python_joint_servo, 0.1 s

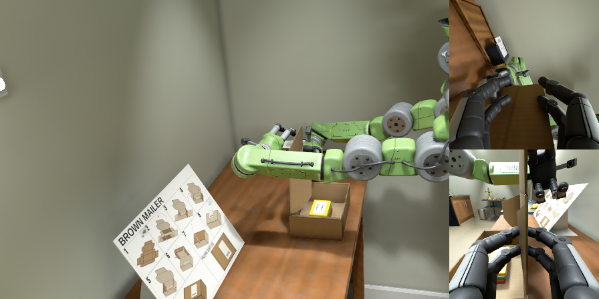R joints 14 3 56 21 126 -124 30, 551 -59 924, 5 99 -9, 100 -4 5, 3, tips 19 -12 144, 18 7 143, -18 7 144, -18 -12 143. L joints 3 24 52 18 128 -129 121, 588 -23 1033, -17 -97 -16, -31 -10 95, 45, tips 19 31 146, 18 -30 147, -18 -31 147, -18 31 147. Torso joints 667. Base. Camera 189 1411 1638, 36 -85 -38, -93 -34 -12
right.servo_j([0.238, 0.060, 0.986, 0.368, 2.207, -2.167, 0.526])
right.gripper.move(0.003)
right.move_thumb(0.019, -0.012, 0.144)
right.move_index(0.018, 0.007, 0.143)
right.move_middle(-0.018, 0.007, 0.144)
right.move_ring(-0.018, -0.012, 0.143)
left.servo_j([0.045, 0.422, 0.900, 0.307, 2.228, -2.246, 2.108])
left.gripper.move(0.045)
left.move_thumb(0.019, 0.031, 0.146)
left.move_index(0.018, -0.030, 0.147)
left.move_middle(-0.018, -0.031, 0.147)
left.move_ring(-0.018, 0.031, 0.147)
torso.move(0.667)
base.move(0.000, 0.000, 0.000)

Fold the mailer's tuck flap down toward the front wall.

right.servo_j([0.238, 0.058, 0.986, 0.370, 2.204, -2.163, 0.525])
right.gripper.move(0.000)
right.move_thumb(0.019, 0.006, 0.134)
right.move_index(0.018, -0.020, 0.126)
right.move_middle(-0.018, -0.023, 0.124)
right.move_ring(-0.018, 0.015, 0.129)
left.servo_j([0.045, 0.415, 0.907, 0.309, 2.229, -2.247, 2.111])
left.move_thumb(0.019, 0.030, 0.146)
left.move_index(0.018, -0.030, 0.146)
